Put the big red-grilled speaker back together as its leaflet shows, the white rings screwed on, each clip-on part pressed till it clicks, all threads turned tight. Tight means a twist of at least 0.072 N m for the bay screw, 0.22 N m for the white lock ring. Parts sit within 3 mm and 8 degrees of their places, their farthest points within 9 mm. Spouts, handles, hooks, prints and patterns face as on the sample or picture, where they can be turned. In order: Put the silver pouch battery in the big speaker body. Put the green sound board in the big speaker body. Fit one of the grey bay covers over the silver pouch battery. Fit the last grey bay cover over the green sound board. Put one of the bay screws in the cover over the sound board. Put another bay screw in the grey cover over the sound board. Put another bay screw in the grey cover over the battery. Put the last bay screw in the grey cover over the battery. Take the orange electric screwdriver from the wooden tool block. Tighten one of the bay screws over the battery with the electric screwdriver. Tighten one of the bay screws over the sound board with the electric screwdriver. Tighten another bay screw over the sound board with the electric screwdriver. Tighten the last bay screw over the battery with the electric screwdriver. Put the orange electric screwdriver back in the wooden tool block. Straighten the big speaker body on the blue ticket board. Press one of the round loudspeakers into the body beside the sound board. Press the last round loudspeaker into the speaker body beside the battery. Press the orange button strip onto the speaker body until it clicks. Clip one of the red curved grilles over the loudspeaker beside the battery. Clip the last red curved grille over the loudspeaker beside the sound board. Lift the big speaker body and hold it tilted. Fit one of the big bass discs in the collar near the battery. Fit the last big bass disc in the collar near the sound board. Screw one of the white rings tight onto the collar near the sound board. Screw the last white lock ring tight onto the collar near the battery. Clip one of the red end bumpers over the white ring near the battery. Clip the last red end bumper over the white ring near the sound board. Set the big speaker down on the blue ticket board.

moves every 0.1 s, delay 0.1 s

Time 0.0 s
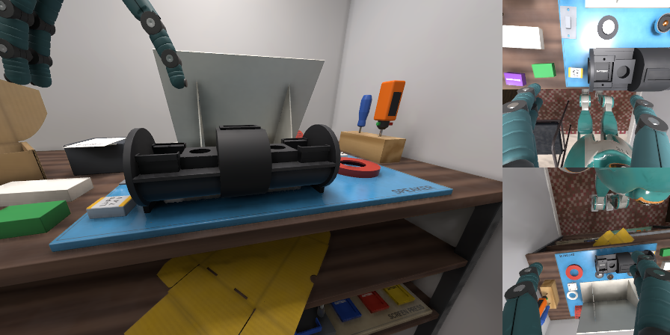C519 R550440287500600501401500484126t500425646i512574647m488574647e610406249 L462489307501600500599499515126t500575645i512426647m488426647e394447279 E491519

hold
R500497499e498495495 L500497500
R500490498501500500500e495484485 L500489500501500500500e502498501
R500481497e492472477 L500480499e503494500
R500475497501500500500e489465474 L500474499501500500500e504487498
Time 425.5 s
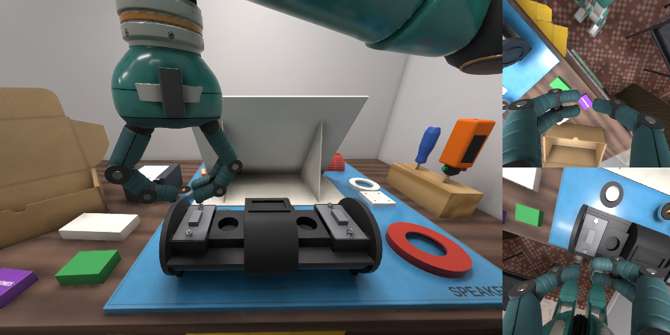C523 R481525296496600503593502538014t500484629i512515630m488515631e556478299 L429518276500600501433500426015t500517629i512485631m488485631e371460229 E491523

R499495500498500498500
hold
hold
hold
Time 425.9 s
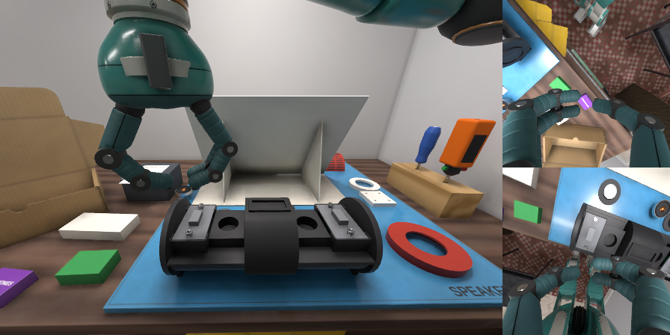C523 R481523296500600500593500538014t500484629i512515630m488515631e555476299 L429518276500600501433500426015t500517629i512485631m488485631e371460229 E491523

hold
Rt500493507i500507507m500507507
Rt500476517i500525516m500525516
Rt500456517i500540516m500540516
Rt500454509i500545509m500545509
Rt500468501i500532502
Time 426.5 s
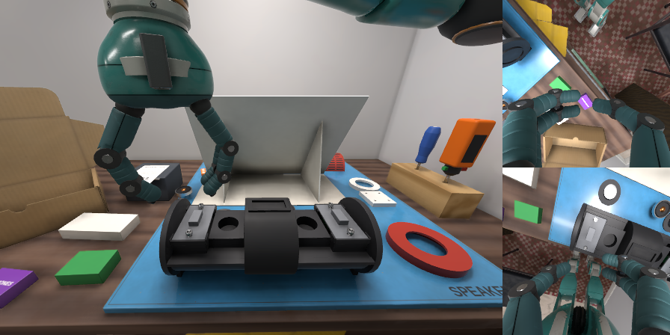C523 R481523296500600500593500538077t500452648i512546648m488546648e555476299 L429518276500600501433500426015t500517629i512485631m488485631e371460229 E491523

Rt500481497i500518498m500519498
Ri500510498m500510498
hold
hold
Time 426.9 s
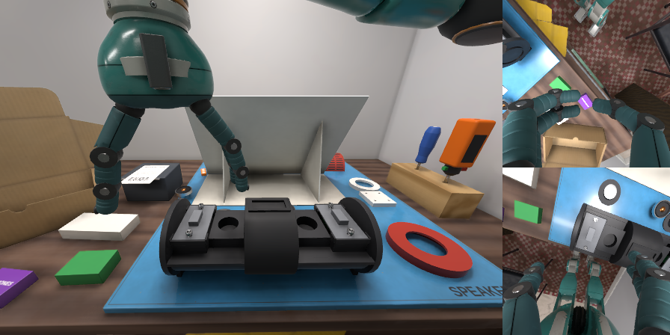C523 R481523296500600500593500538126t500426646i512572647m488572647e555476299 L429518276500600501433500426015t500517629i512485631m488485631e371460229 E491523

R506498503t500504500i500495500m500496500
R513496506500501499500t500512500i500488500m500488500
R521494508500502500500t500512500i500488500e521486502
R529493510500503500500t500510499i500489499m500490499e530482502
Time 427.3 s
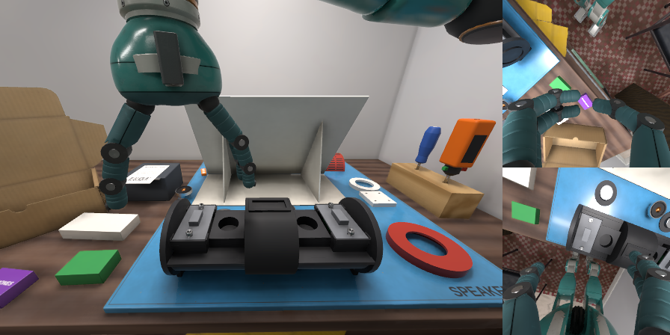C523 R485522298500600500593500537115t500433646i512565647m488565647e561473300 L429518276500600501433500426015t500517629i512485631m488485631e371460229 E491523

R538490514500504500500t500507500i500489500m500490500
R545488517500504500500t500506500i500488500m500489500
R549485519500504500500t500505500i500488500m500488500
R551486519499504500500t500506500i500489500m500489500
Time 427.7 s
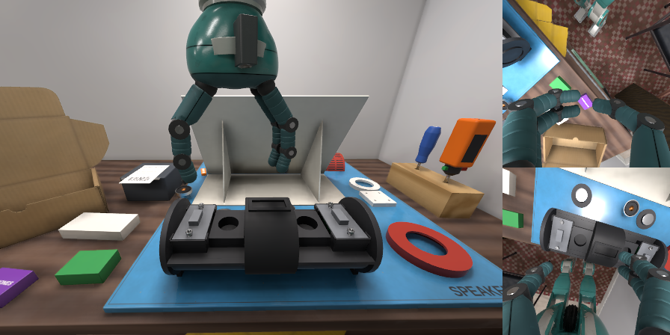C523 R503517305500600501595500531092t500443646i512551647m488553647e579468298 L429517276500600501433500426015t500517629i512485631m488485631e371460229 E491523

R550486518499505499500t500507500i500495500m500496500
R550486518500505499500t500508500i500496500m500495500
R550486519500504500500t500509500m500496500
R550486519500504500500t500501500i500496500m500497500
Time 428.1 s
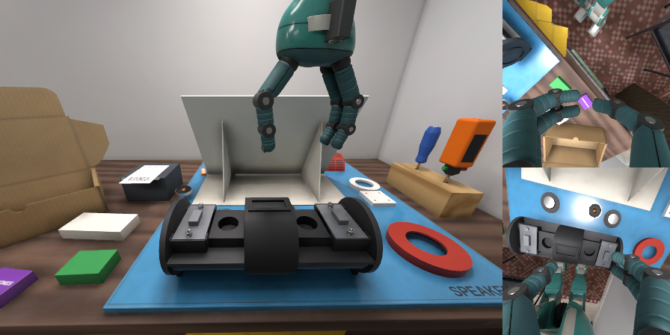C523 R525510313500600500597500525076t500451646i512543647m488544647e598465291 L429517276500600501433501426015t500517629i512485631m488485631e371460229 E491523

R550486519500505499500t500511499i500487499m500488499
R550486519500505499500t500503500i500499500m500499500
R549487519500504500500t500503500
R550486519500504500500
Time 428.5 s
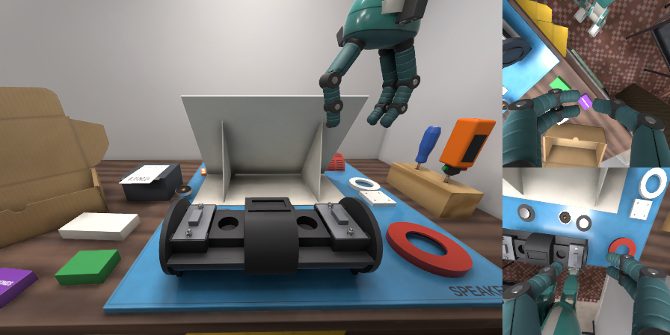C523 R548504321500600500598500518062t500458646i512537646m488538647e612461283 L429518276500600501433500426015t500517629i512485631m488485631e371460229 E491523

R550486518500505500500i500503500
R549486519500505500500
R549486519500504499500
R549487519500504499500
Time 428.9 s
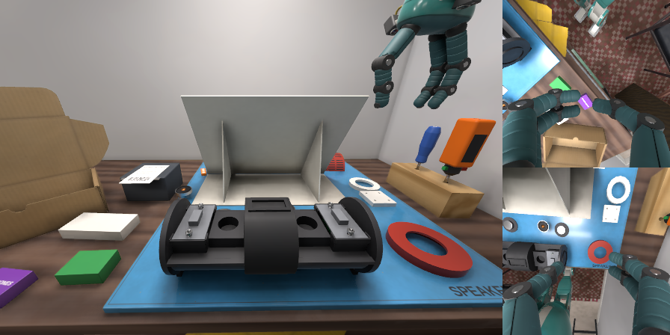C523 R570498329499600500599501511066t500458646i512541647m488541647e620458275 L429517276500600501433500426015t500517629i512485631m488485631e370460229 E491523

R550491519500505500500
R551496519501505500500
R551503519501505499500
R550510519500505499500
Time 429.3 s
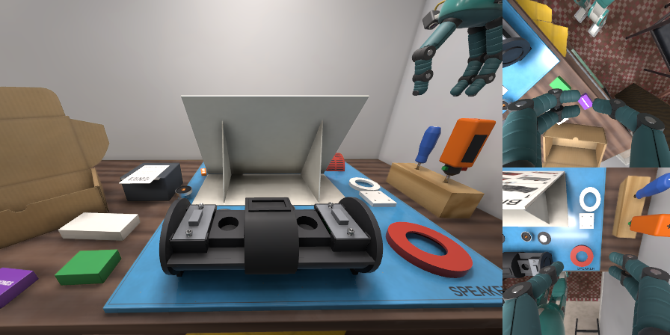C523 R593495338499600500600501504067t500458646i512541647m488541647e623457272 L429517276500600501433500426015t500517629i512485631m488485631e371460229 E491523

R549513519500504500500
R548513519501504500500
R542512516501504499500
R533510513500503499500
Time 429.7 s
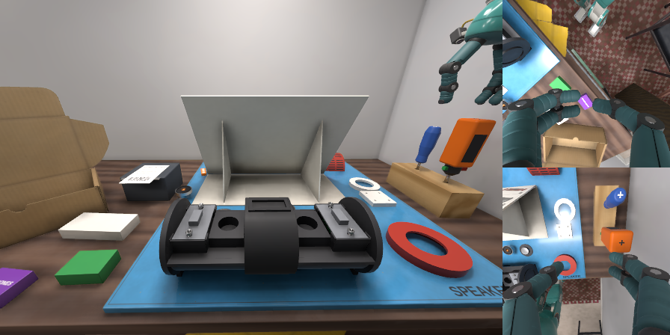C523 R614500345499600500600501497067t500458646i512541647m488541647e622459273 L429517276500600501433500426015t500517629i512485631m488485631e371460229 E491523

R522507510500502499500
R513504506
R506501503
hold
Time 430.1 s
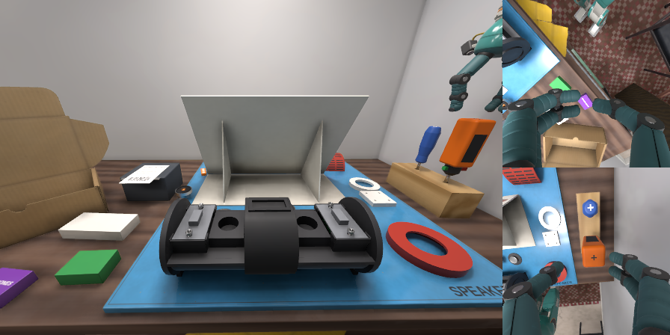C523 R623503349500600500600500494067t500458646i512541647m488541647e619460276 L429517276500600501433500426015t500517629i512485631m488485631e371460229 E491523

R500500500
hold
R500501500
R503504500500501500500
R507509500
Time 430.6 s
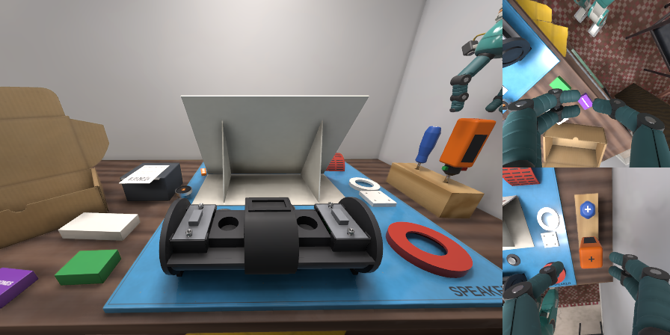C523 R624503349500600500600500494067t500458646i512541647m488541647e620460276 L429517276500600501433500426015t500517629i512485631m488485631e371460229 E491523

R507520500
R505531500501501500500
R503538499
R501538499
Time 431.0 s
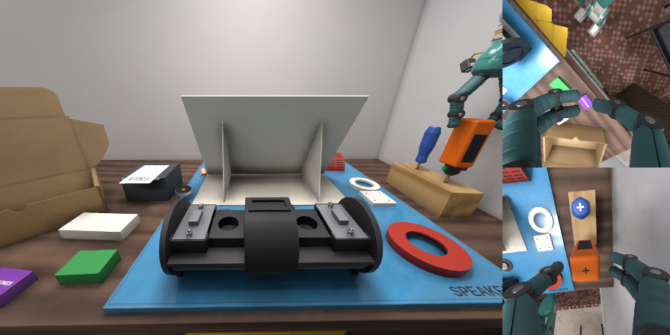C523 R626516349501600501600499493067t500458646i512541646m488541647e622465274 L429518276500600501433500426015t500517629i512485631m488485631e371460229 E491523

R500535500
R499530501
R500522500
R500514500
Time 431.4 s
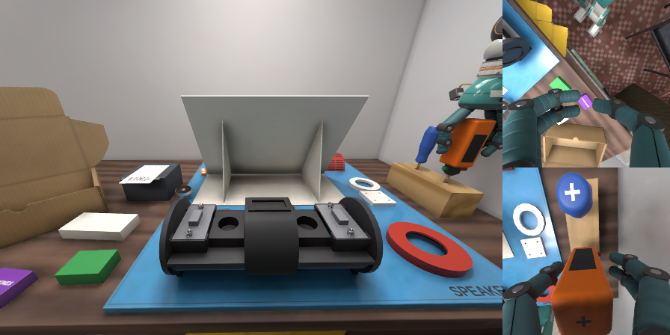C523 R626529349501600501600500493067t500458646i512541646m488541647e622470274 L429517276500600501433500426015t500517629i512485631m488485631e371460229 E491523

R500507500
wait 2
Rt500504500i500496500m500496500
Rt500505500i500495500m500495500
Rt500505500i500495500m500495500
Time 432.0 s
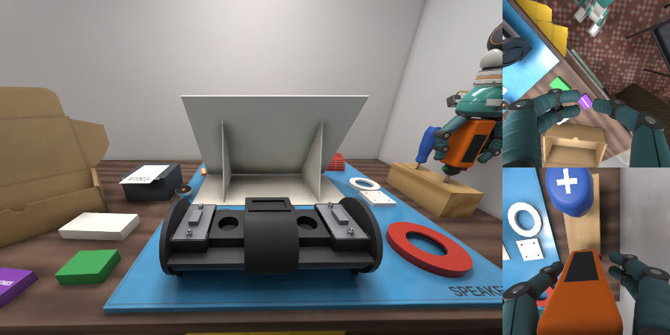C523 R626531349501600501600500493063t500459646i512540647m488540647e622471274 L429517276500600501433500426015t500517629i512485631m488485631e371460229 E491523

Rt500505500i500495500m500495500
Rt500505500i500495500m500495500
Rt500505500i500495500m500495500
Rt500506500i500495500m500495500
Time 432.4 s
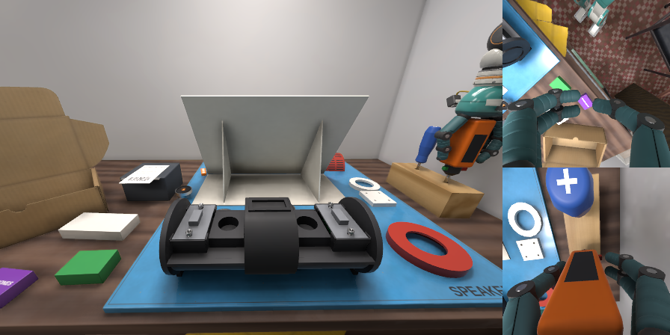C523 R626531349501600501600499493053t500464646i512535647m488535647e622471274 L429517276500600501433500426015t500517629i512485631m488485631e371460229 E491523

Rt500506500i500495500m500495500
Rt500506500i500495500m500494500
Rt500500499i500495500m500494500
Ri500495500m500494500
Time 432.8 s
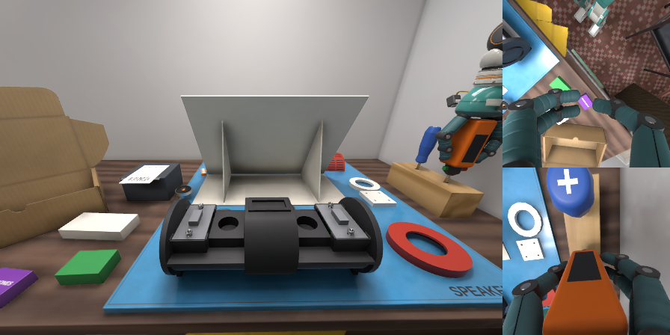C523 R626531349501600501600500493041t500470646i512528647m488528647e622471274 L429517276500600501433500426015t500517629i512485631m488485631e371460229 E491523

Ri500495500m500499500
Ri500495500
Rt500506499i500496499m500495498
Rt500519495i500487496m500485495
Rt500530489i500479492m500476492
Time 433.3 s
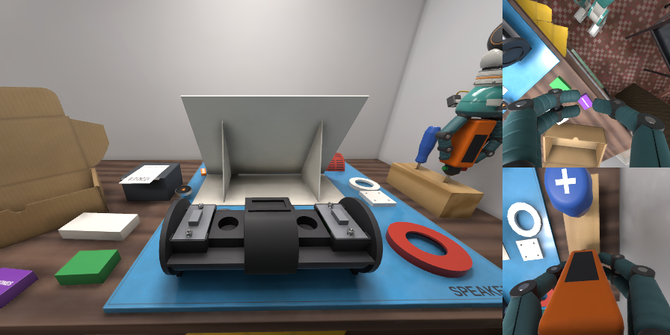C523 R626531349501600501600499493037t500470645i512524646m488524646e622471274 L429517276500600501433500426015t500517629i512485631m488485631e371460229 E491523

Rt500533486i500476490m500475490
Ri500475490m500474490
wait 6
R499493500
R499486500
R500477500
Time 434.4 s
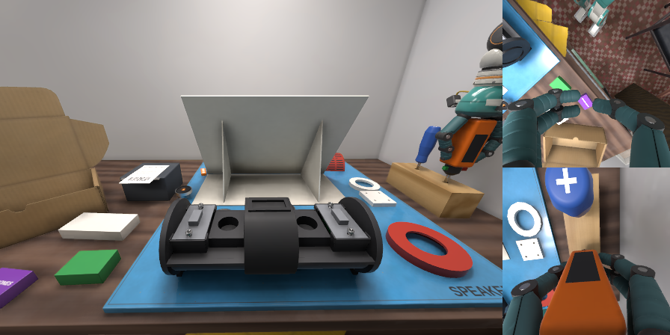C523 R626529349501600501600499493035t500471645i512524646m488524646e622470274 L429517276500600501433500426015t500517629i512485631m488485631e370460229 E491523

R500469499500500501500
R500466499
R499468500
R496469499500499500500
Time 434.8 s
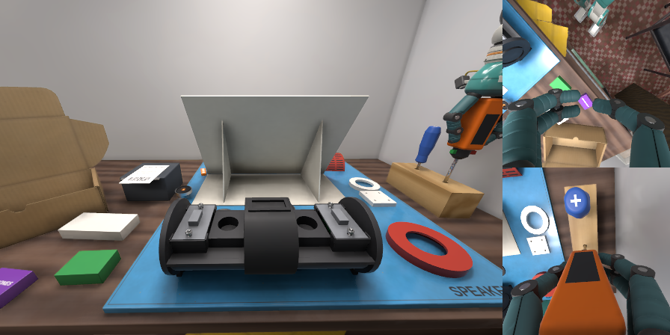C523 R626517349500600501600500493035t500471645i512524646m488524646e622465274 L429517276500600501433500426015t500517629i512485631m488485631e370460229 E491523

R491469497500497500500
R476475491500493500500e504487494
R460484485499488500500e507490490
R451489482499485500500
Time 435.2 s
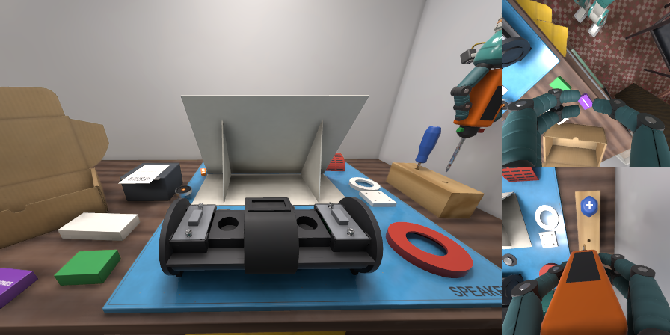C523 R618506346500600501600500501035t500471645i512524646m488524646e623460272 L429518276500600501433500426015t500517629i512485631m488485631e370460229 E491523

R448492481500485500500
R447491481500485500500
R448491481499484500500
R447491481499484501500
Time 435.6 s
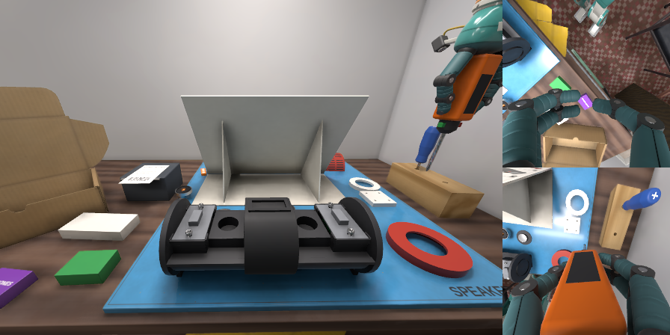C523 R596502338501600501597499524035t500471645i512524646m488524646e624459271 L429518276500600501433500426015t500517629i512485631m488485631e370460229 E491523

R447491482500485501500
R448490482500485501500
R448491481499484500500
R447491482499484500500e481497518
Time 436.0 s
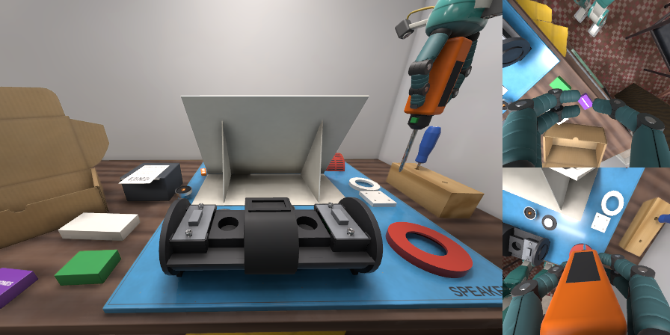C523 R572499330500600500589500546035t500471645i512524646m488524646e619459276 L429518276500600501433500426015t500517629i512485631m488485631e371460229 E491523

R447491482499485501500e479489517
R448491481499485501500e476489517
R448490481500484500500e473488517
R448491482500484500500e470487518
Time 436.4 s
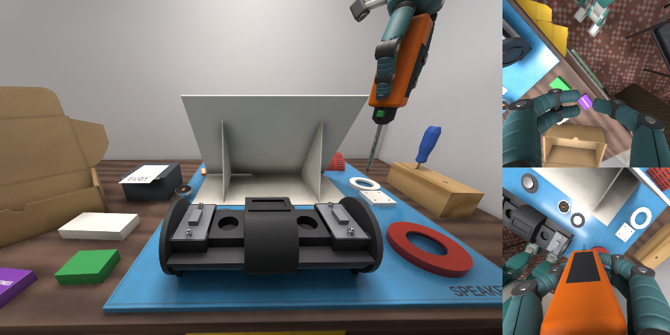C523 R549495322500600500575500566035t500471645i512524646m488524646e608454284 L429517276500600501433500426015t500517629i512485631m488485631e371460229 E491523

R447491482500485501500e467491518
R447491482500485501500e463494518
R448491481500484501500e461485514
R448497481499484500500e459486513
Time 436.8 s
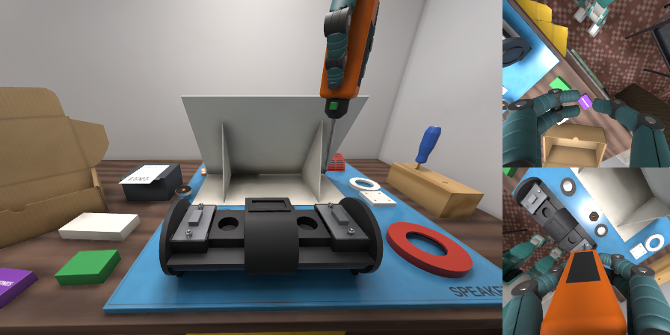C523 R525492314500600500557500582035t500471645i512524646m488524646e592450292 L429518276500600501433500426015t500517629i512485631m488485631e371460229 E491523

R447498482500485500500e456493513
R447502482500485501500e454499511
R448505482499485501500e454501508
R448505481500484501500
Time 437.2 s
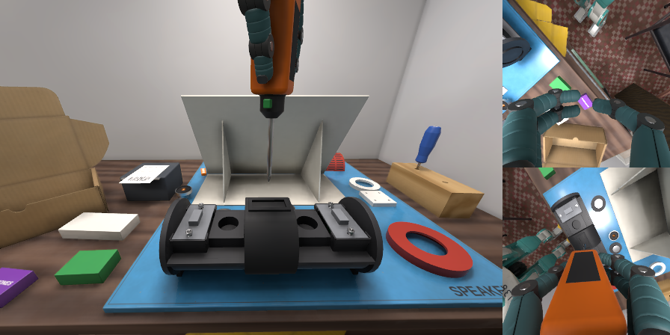C523 R502493306500600499536501593035t500471645i512524646m488524646e572448297 L429517276500600501433500426015t500517629i512485631m488485631e371460229 E491523

R450507482500485500500
R460510486500488500500
R472515490500492501500
R487515495500496501500
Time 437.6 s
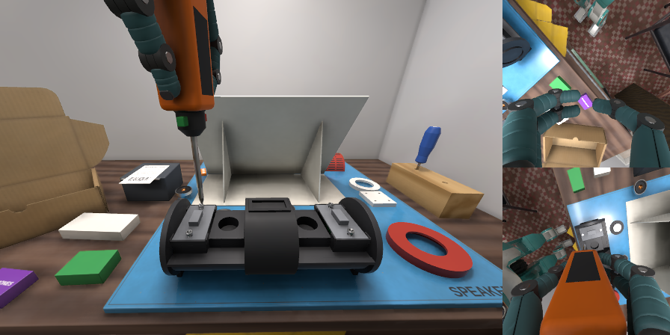C523 R482497299501600499516501599035t500471645i512524646m488524646e555450298 L429518276500600501433500426015t500517629i512485631m488485631e371460229 E491523

R497511498
R501505500
R500501500
hold
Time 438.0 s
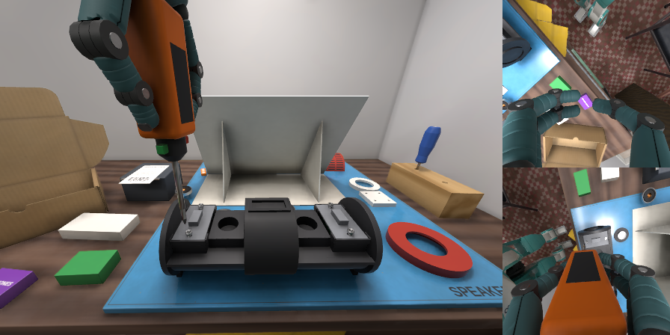C523 R480502298500600499514501599035t500471645i512524646m488524646e554452298 L429518276500600501433500426015t500517629i512485631m488485631e371460229 E491523

hold
R501502501
R501505502
R500506502501500500500
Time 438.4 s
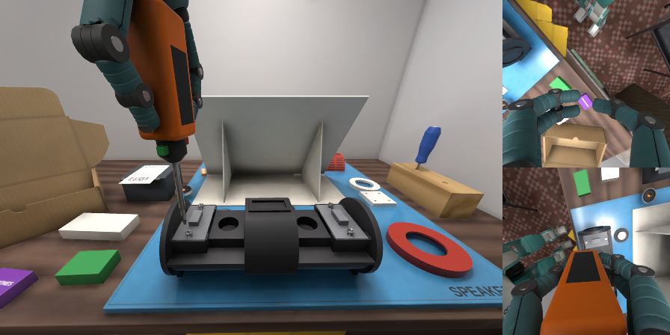C523 R480503299500600499514501599035t500471645i512524646m488524646e554453298 L429518276500600501433500426015t500517629i512485631m488485631e371460229 E491523

R500505502
hold
hold
hold
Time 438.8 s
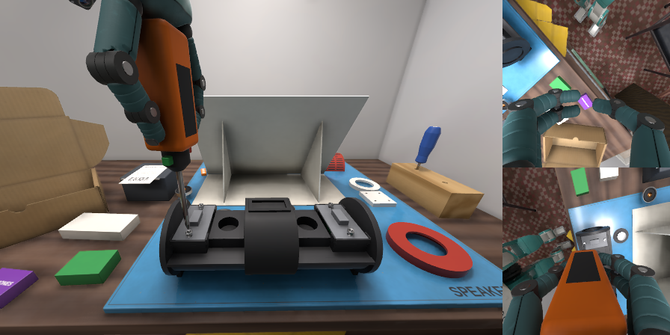C523 R480505299500600500514500599035t500471645i512524646m488524646e554454298 L429518276500600501433500426015t500517629i512485631m488485631e371460229 E491523

R500500500
R500503500
R500505499
R500506499
R500506500
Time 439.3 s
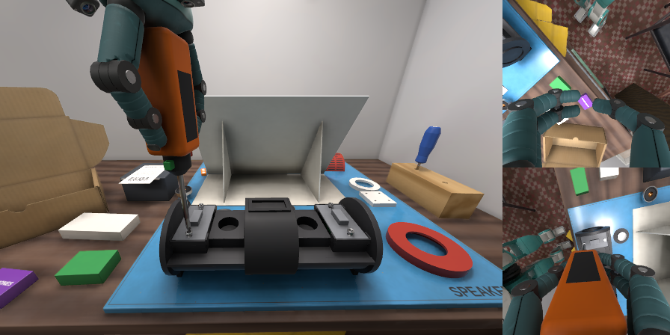C523 R480507299500600500514500599035t500471645i512524646m488524646e555455298 L429518276500600501433500426015t500517629i512485631m488485631e371460229 E491523

R500507500
hold
R501506500
hold
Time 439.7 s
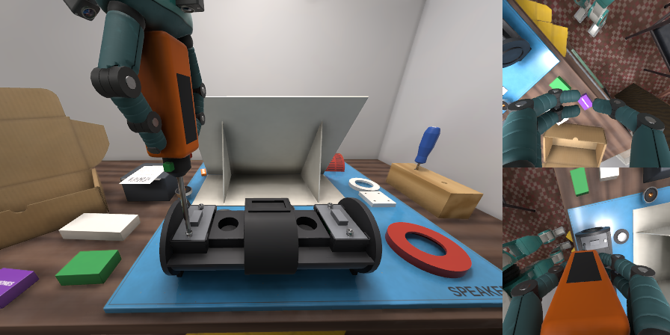C523 R480507300499600500514500599035t500472644i512524646m488524646e554455299 L429518276500600501433500426015t500517629i512485631m488485631e371460229 E491523

R501505500
hold
hold
hold
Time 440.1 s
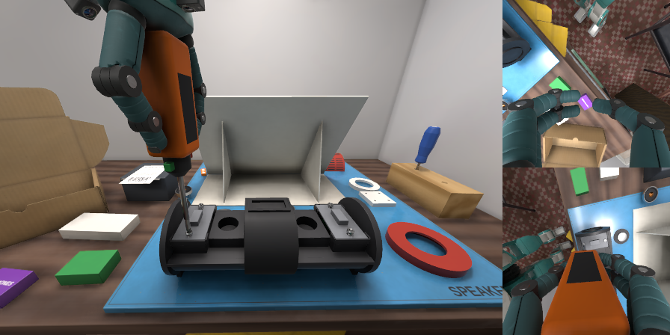C523 R480507300500600500514500599035t500472644i512524646m488524646e555455299 L429518276500600500433500426015t500517629i512485631m488485631e371460229 E491523

R500504499500501499500
hold
R500505500
hold
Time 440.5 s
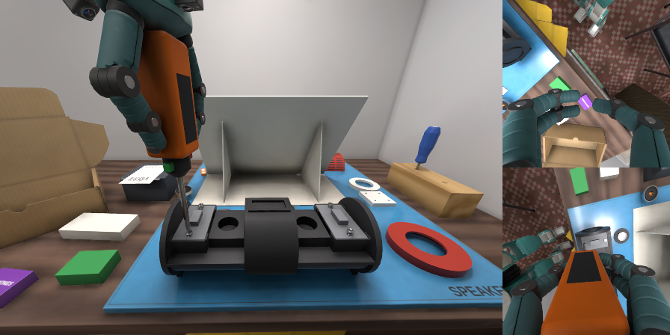C523 R480507299500600500515500599035t500472644i512524646m488524646e554455298 L429518276500600501433500426015t500517629i512485631m488485631e371460229 E491523

R501505500
hold
hold
hold
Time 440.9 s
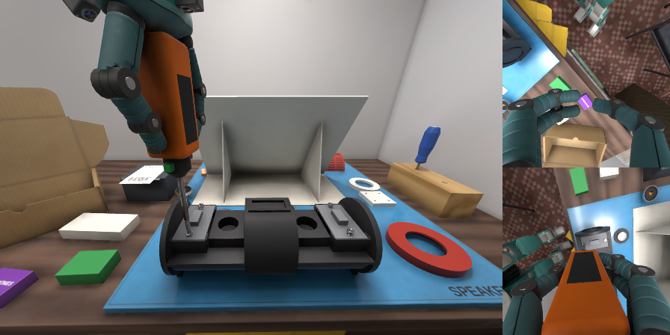C523 R480507299500600500515500599035t500472644i512524646m488524646e554455299 L429518276500600501433500426015t500517629i512485631m488485631e371460229 E491523

R501506500
hold
hold
R500505500i500474489m500474491
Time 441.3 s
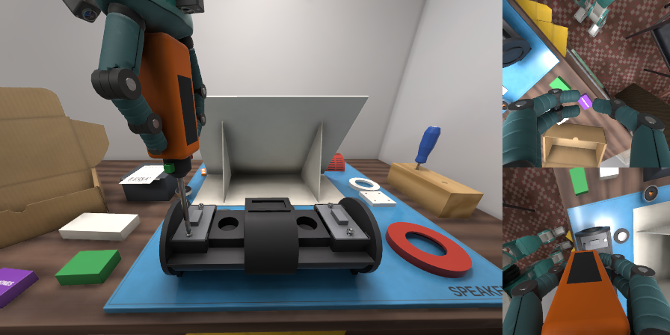C523 R480508299500600500515500599035t500472644i512524646m488524646e554455299 L429518276500600501433500426015t500517629i512485631m488485631e371460229 E491523

hold
R500505500
R501505500500501500500
hold
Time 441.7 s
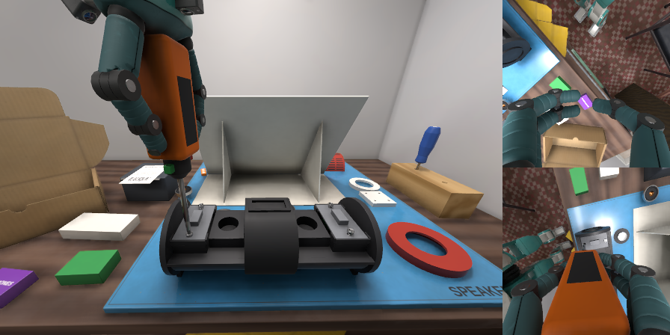C523 R480508299500600500515500599035t500472644i512524646m488524646e554456299 L429518276500600501433500426015t500517629i512485631m488485631e371460229 E491523

R501506500
hold
hold
hold
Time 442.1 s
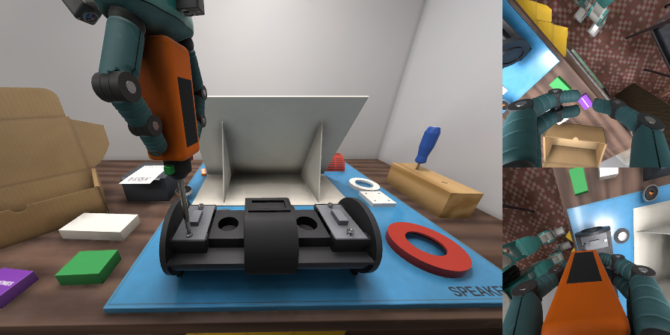C523 R480508299500600501515499599035t500472644i512524646m488524646e554456299 L429518276500600501433500426015t500517629i512485631m488485631e371460229 E491523

hold
hold
R500506500
R499499501
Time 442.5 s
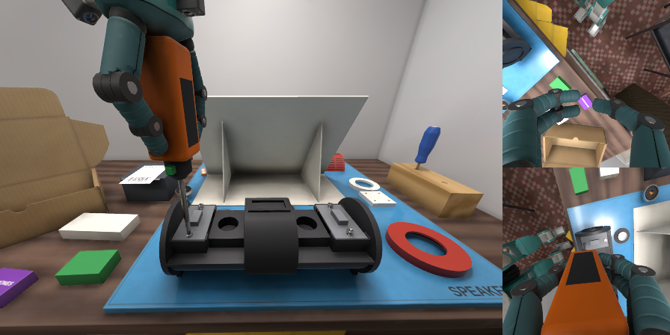C523 R480508299500600501514499599035t500472644i512523646m488525646e554456299 L429518276500600501433500426015t500517629i512485631m488485631e370460229 E491523

R499499501500501500500
hold
hold
hold
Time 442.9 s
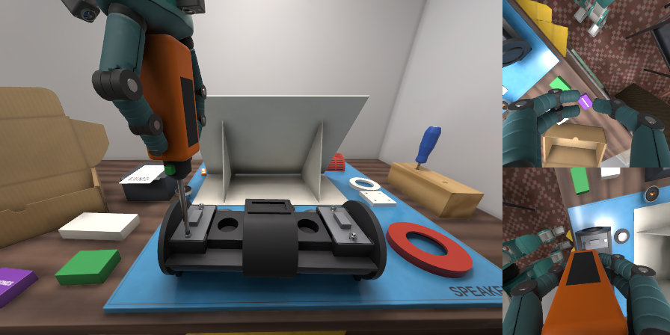C523 R480508299500600500514500599035t500471644i512523646m488524646e555456299 L429517276500600501433500426015t500517629i512485631m488485631e371460229 E491523

R500499501500499500500
R500499501500497500500
hold
hold
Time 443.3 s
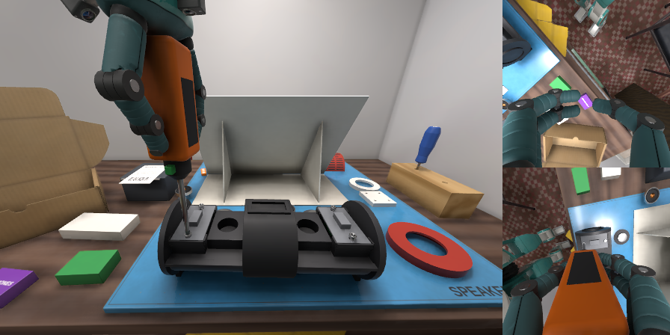C523 R480508299500600500511500599035t500471644i512524646m488524646e555456299 L429517276500600501433501426015t500517629i512485631m488485631e371460229 E491523

R500497500500500500500
R500495500
R499493500
R500494499
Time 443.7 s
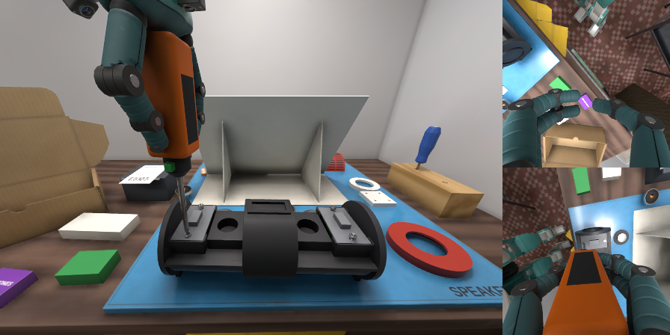C523 R480506300500600500511500599035t500471644i512524646m488524646e554455298 L429517276500600501433500426015t500517629i512485631m488485631e371460229 E491523

R500496499
hold
R500499500
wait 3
R500500500
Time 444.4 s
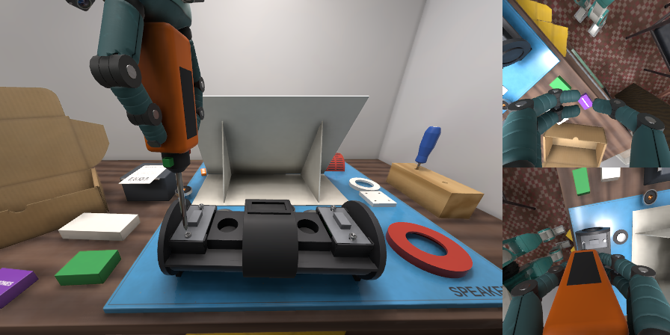C523 R480506299500600500511500599035t500471644i512524646m488524646e554455298 L429518276500600501433500426015t500517629i512485631m488485631e371460229 E491523

hold
hold
hold
R501494499
R501487499
